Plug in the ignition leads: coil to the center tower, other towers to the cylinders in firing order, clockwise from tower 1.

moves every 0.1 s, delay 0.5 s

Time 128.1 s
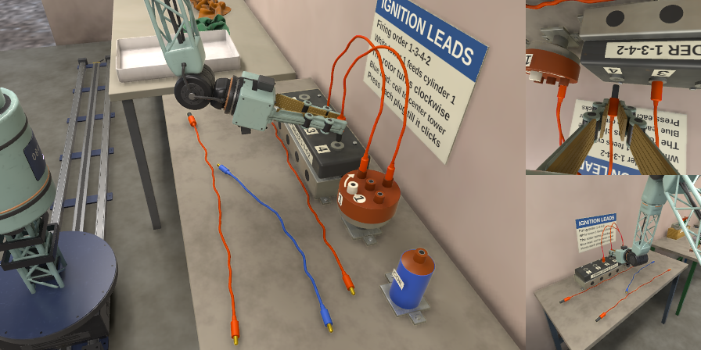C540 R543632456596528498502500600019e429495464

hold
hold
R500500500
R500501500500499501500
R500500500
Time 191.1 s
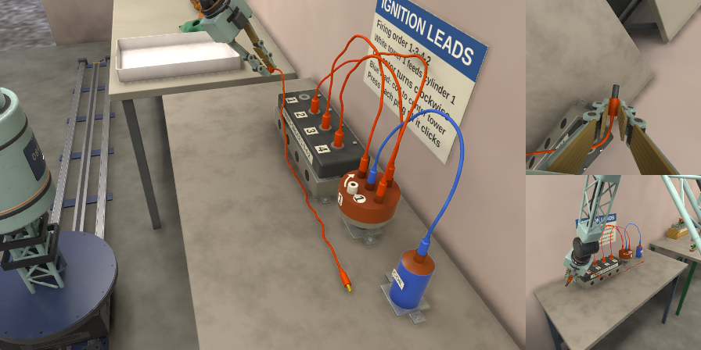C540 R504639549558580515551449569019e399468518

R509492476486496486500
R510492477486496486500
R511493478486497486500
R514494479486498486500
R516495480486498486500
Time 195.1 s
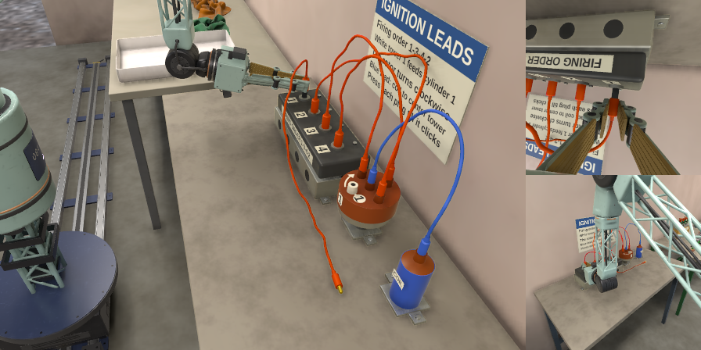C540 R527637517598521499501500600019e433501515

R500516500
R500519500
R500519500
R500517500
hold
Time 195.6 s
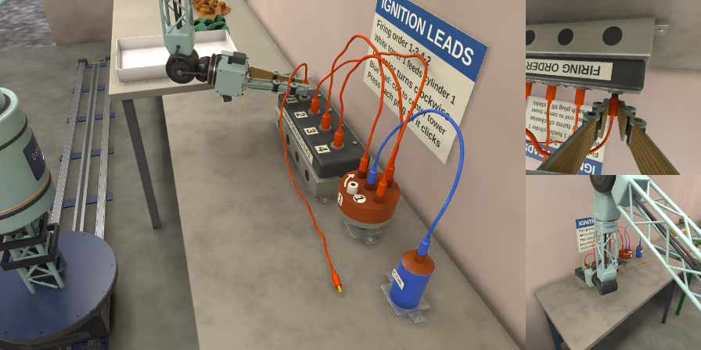C540 R527640517598520499501500600019e435505516

hold
hold
hold
R500509500
R501503500
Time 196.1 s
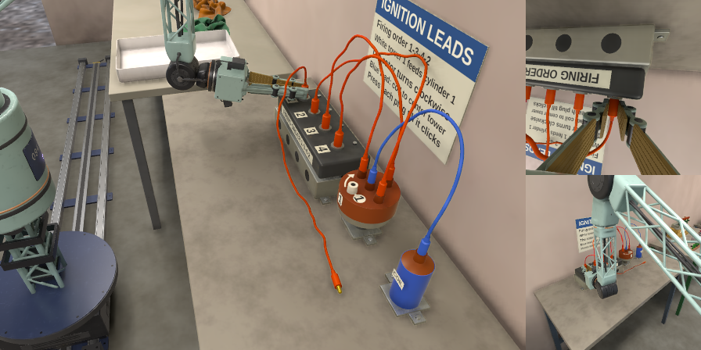C540 R527643517599517499501500600019e439510517

R501500500
R501498500
hold
hold
hold
R500500500500500501512
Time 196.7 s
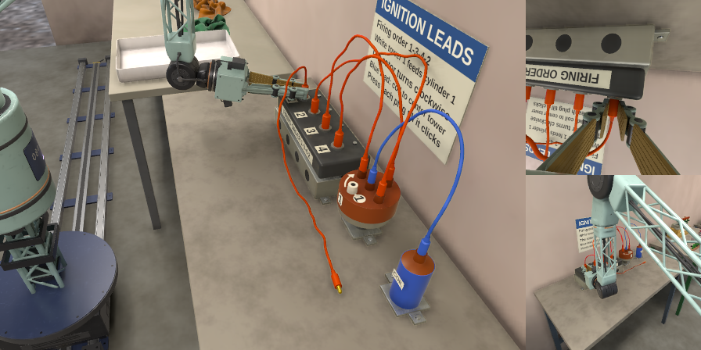C540 R527643517598518499501500600019e438509517

R500501500
R499501500
R497501500
R493499500
R487496500499500502500
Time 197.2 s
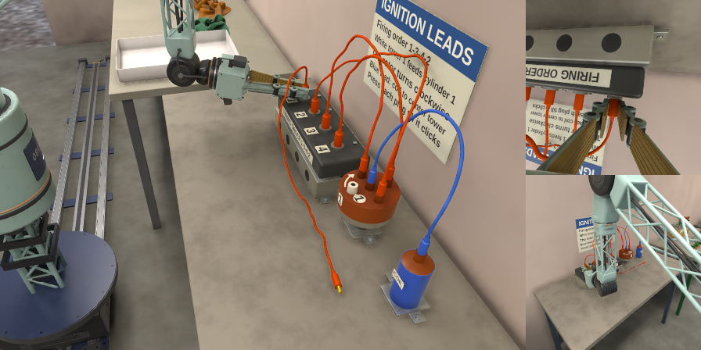C540 R528643517598521499501500600019e437507516

R475493500497498505500
R465491498495497508500
R461490493492496511503
R461492487489494513500
R463493476488494515500
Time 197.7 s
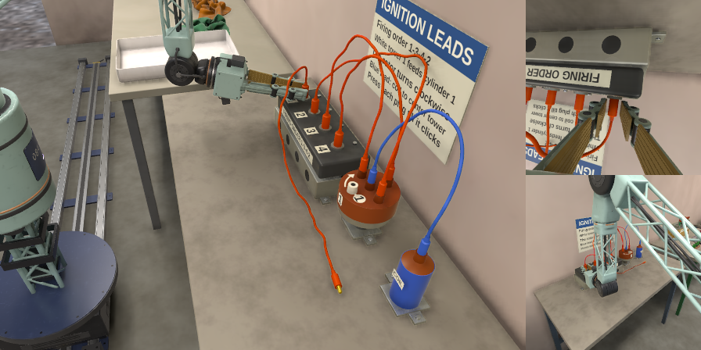C540 R526643517598522499501500600031e436507516

R467495467488495515500
R472497459488495515500
R478499452487495515500
R484501447487495514500
R488502446487495514500
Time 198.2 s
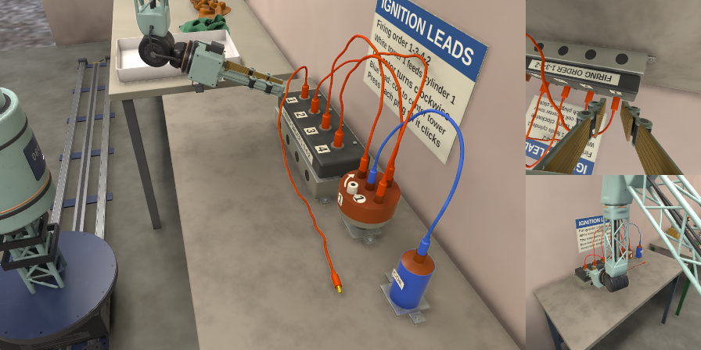C540 R507638513593538501493514599034e424490512

R491503444487495514500
R492502444488494514500
R496502444488494513500
R498503445487493513500
R502503446487492513500
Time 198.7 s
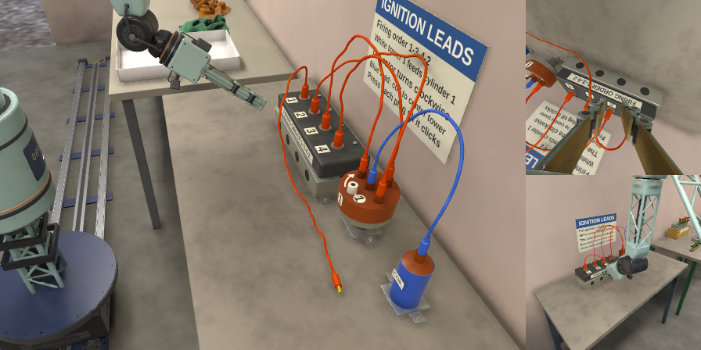C540 R495637492583556499480531593034e408472492

R506502446487492512500
R511503448488492512500
R513503451488491512500
R517502453488491511500
R519502456489490510500
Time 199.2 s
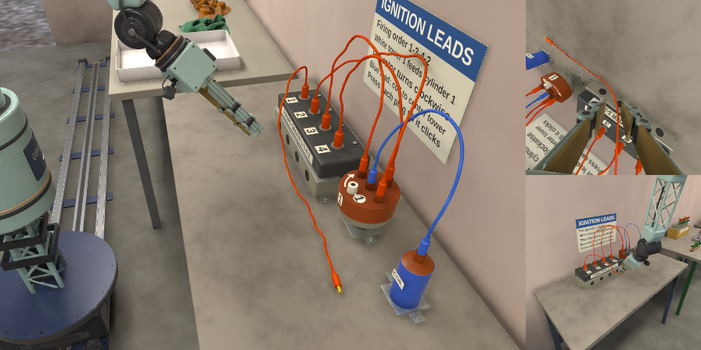C540 R492638460567574494457545579034e397465474

R519501465491491508500
R517501471493493506500
R516499473493493505500
R519498467493492506500
R524499463491490509500
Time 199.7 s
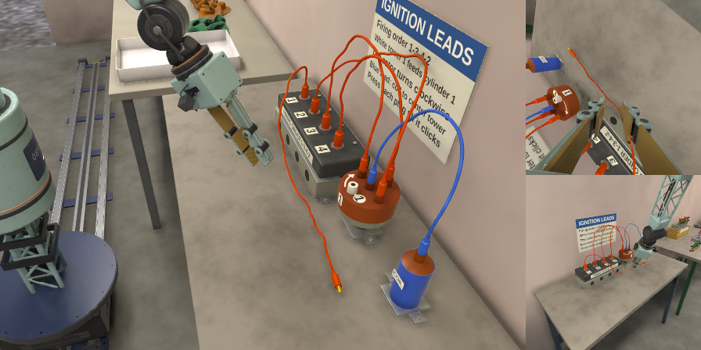C540 R498640433551585488434547559034e396466462

R529502462490489510500
R530501463489488510500
R529502464489488510500
R530503464488488510500
R530504464488488510500
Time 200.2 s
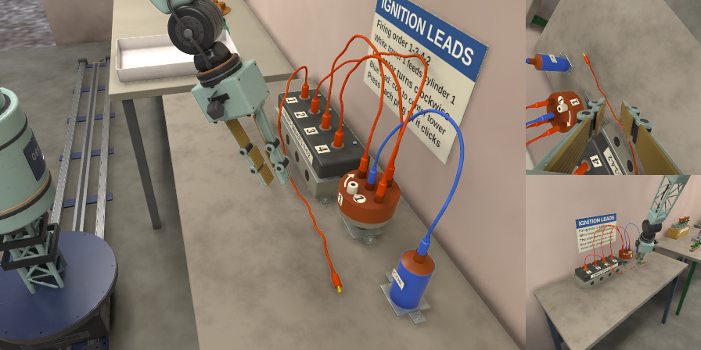C540 R507641418541590484420544541034e402472456

R530505465488489510500
R529510465489489511500
R527516467489489512500
R522523471490490512500
R515529479491491512500
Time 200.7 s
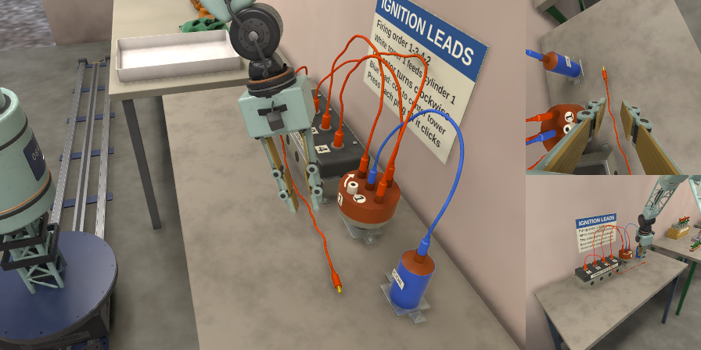C540 R522642399526594476406530514034e414484449

R509528486493494509500
R505523493495497504500
R501512497
R501505500498499499500
hold
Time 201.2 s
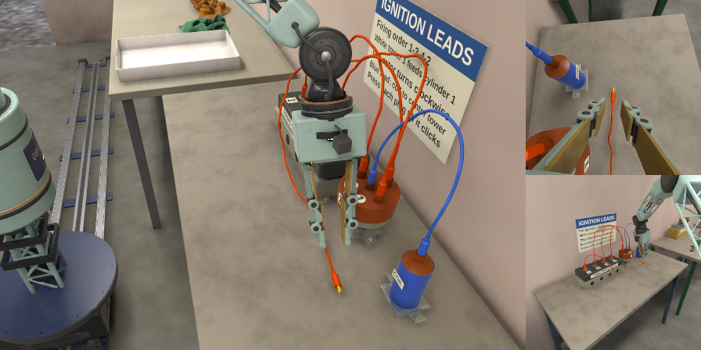C540 R535649382509594467401507492034e431506444

hold
R500501499
R500506499
R501513498499500500500
R501520496
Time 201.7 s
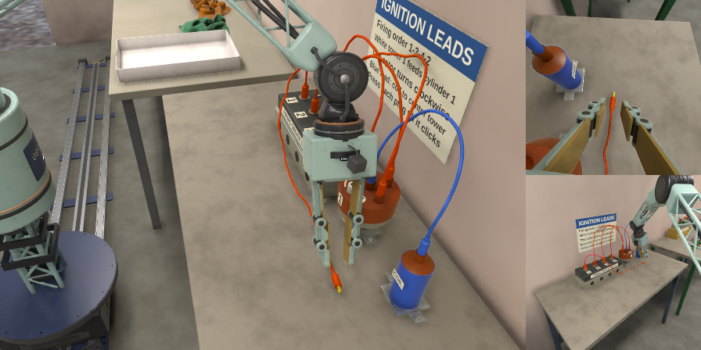C540 R537657379504593463401500488034e438517443

R501524495
R501521495499500499500
R500516497499500499466
R500508499
hold
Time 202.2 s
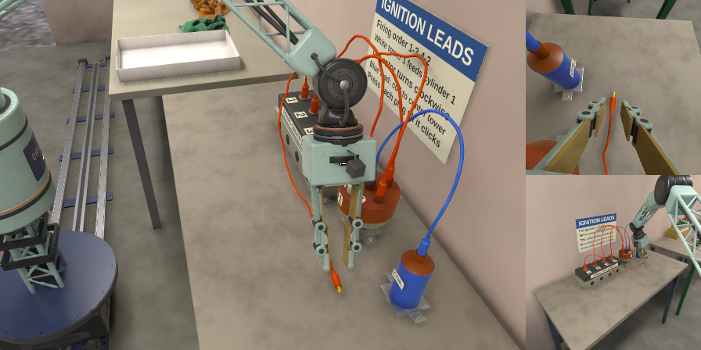C540 R537661379504592462401500488034e439518443

R501501500
R500501500
hold
hold
hold
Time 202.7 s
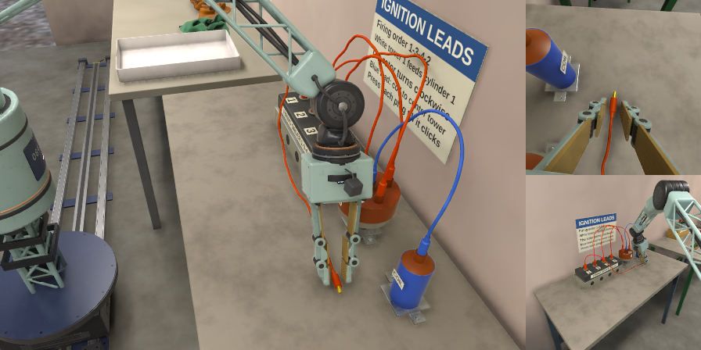C540 R537669377505592461401500488025e441524441

hold
R500494500501502499500
R500488501503503498500
R499482502508506497500
R500481502513509495500
R500480503516510494500
R500479503517510494500
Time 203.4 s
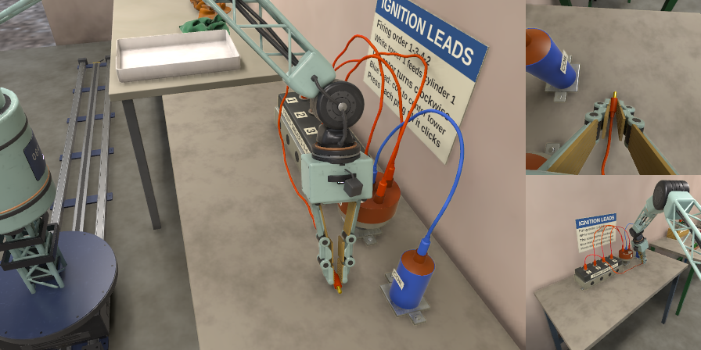C540 R537669377505592461401500488014e441524441

R500480503518509493500
R500482503518509493500
R499482504518509492500
R499480505518508492500
R499481505518507492500
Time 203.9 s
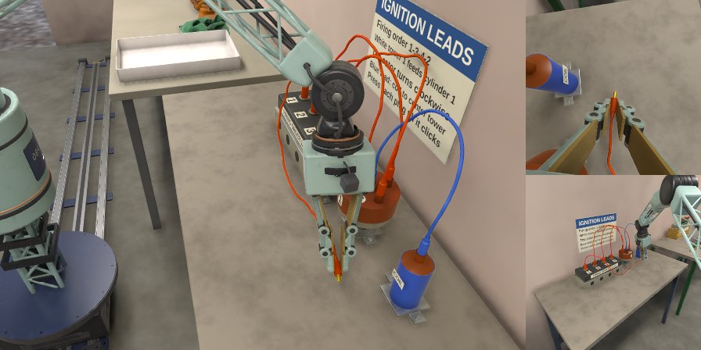C540 R537660378508597476400509503014e437518437

R499482506519507492500
R498483507519508492500
R498482507518508491500
R498482507518507491500
R498483508518507491500
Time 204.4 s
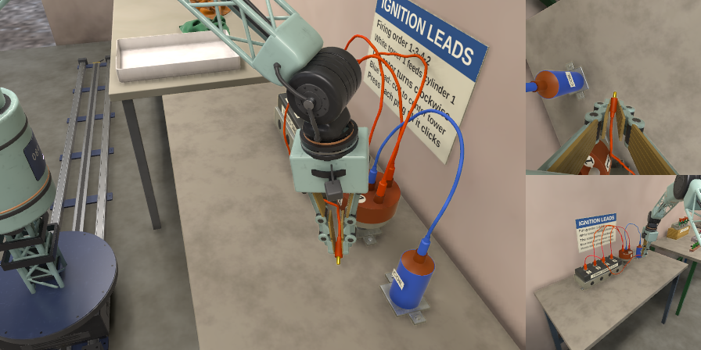C540 R537649380519598503404518523014e428512426

R498483508518508491500
R497483509518508491500
R497483509518508491500
R497484510518508491500
R496486511517508492500
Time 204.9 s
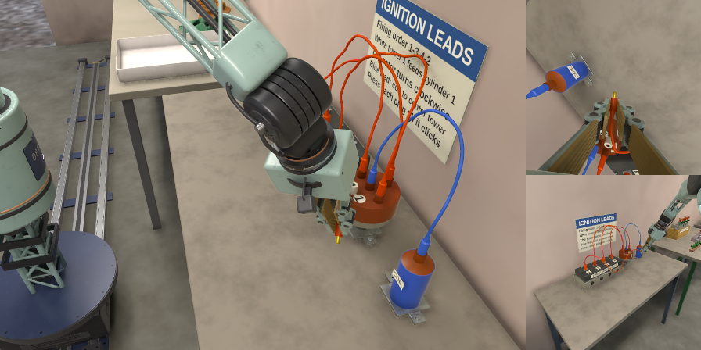C540 R536640384535589527412521543014e419508417

R496486512517508492500
R497486513517509492500
R497486514516510491500
R498487516515510491500
R500489516515511492500
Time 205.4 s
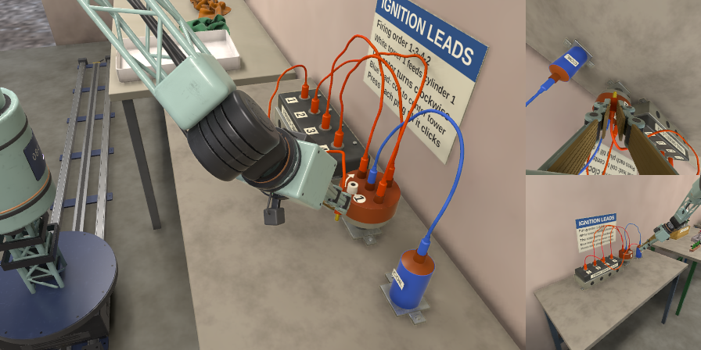C540 R534632389554572545424519562014e412504410

R504492517515511493500
R509495519513510492500
R517504520510507494500
R523511521506504495500
R522513516503501497500
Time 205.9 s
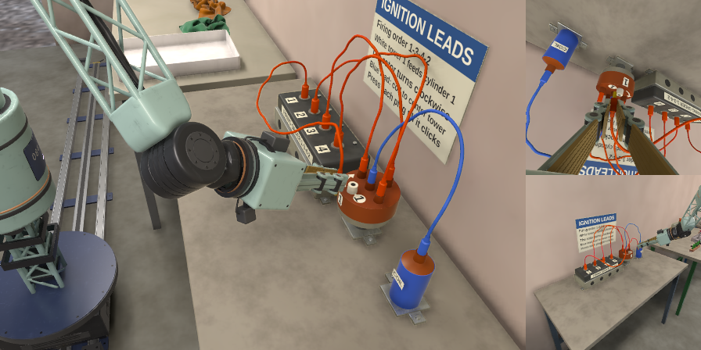C540 R533624397572549549440510579014e406500407

R515508510
R507504504
hold
hold
hold
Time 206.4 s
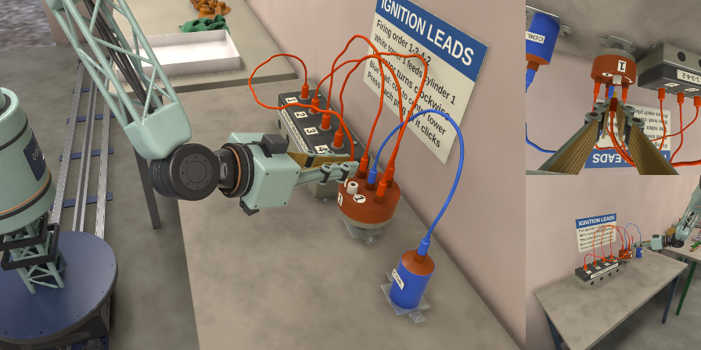C540 R541626407583532546451500587014e411504410

R500500500500499500500
hold
hold
hold
hold
